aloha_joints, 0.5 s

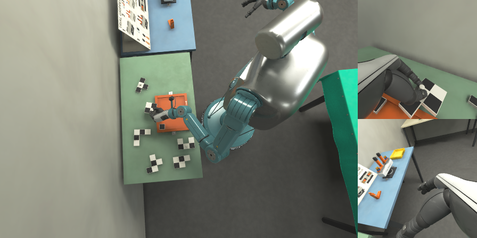R joints -28 18 44 143 50 -76 73, 319 -371 247, 51 63 -59, 54 -77 -35, 96, tips 15 -12 123, 21 106 124, 4 106 125. L joints -11 33 -14 107 -29 -59 140, 437 395 78, 75 -11 -65, -15 -99 0, 3, tips 15 -32 124, 16 -56 126, 7 -44 66. Torso joints 409. Base. Camera 97 578 1399, 14 -17 -98, -82 -58 -1
[-0.185, 0.579, -0.246, 1.859, -0.515, -1.022, 2.448, 0.03, 0.015, -0.032, 0.124, 0.016, -0.056, 0.126, 0.007, -0.044, 0.066, -0.486, 0.321, 0.763, 2.493, 0.881, -1.331, 1.268, 1.00, 0.015, -0.012, 0.123, 0.021, 0.106, 0.124, 0.004, 0.106, 0.125, 0.409, 0.000, 0.000, 0.000]

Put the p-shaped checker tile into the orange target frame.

[-0.296, 0.823, -0.239, 1.843, -0.401, -0.595, 2.439, 0.00, 0.016, -0.037, 0.123, 0.017, -0.051, 0.124, 0.007, -0.044, 0.066, -0.485, 0.323, 0.765, 2.495, 0.882, -1.334, 1.271, 1.00, 0.015, -0.012, 0.123, 0.021, 0.106, 0.124, 0.004, 0.106, 0.125, 0.408, 0.000, 0.000, 0.000]
